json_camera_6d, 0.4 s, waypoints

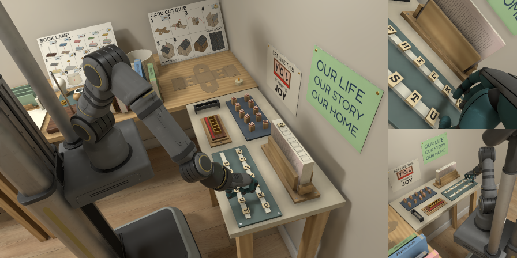R 142 191 768, 20 73 65, 96 -29 3, 18, tips 14 18 90, 14 61 91, 5 36 62. Base. Camera 713, -15 -74 -65
{"arm": {"position": [0.142, 0.191, 0.768], "rotation": [-0.210, -0.617, 0.759, 0.956, -0.292, 0.027], "gripper": 0.018, "thumb": [0.014, 0.018, 0.090], "index": [0.014, 0.061, 0.091], "middle": [0.005, 0.036, 0.062]}, "base": [0.000, 0.000, 0.000]}

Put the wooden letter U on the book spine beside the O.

{"arm": {"position": [0.146, 0.216, 0.789], "rotation": [-0.209, -0.615, 0.760, 0.956, -0.291, 0.027], "gripper": 0.018, "thumb": [0.014, 0.019, 0.090], "index": [0.014, 0.060, 0.091], "middle": [0.005, 0.037, 0.062]}, "base": [0.000, 0.000, 0.000]}
